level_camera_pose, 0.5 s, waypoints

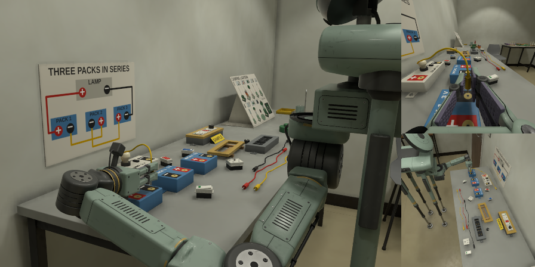R -126 295 902, 44 10 89, 90 -1 -44, 11. Base. Camera 388, 0 21 98, 100 -2 0
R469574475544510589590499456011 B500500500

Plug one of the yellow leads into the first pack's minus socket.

R469577476544510589590499456000
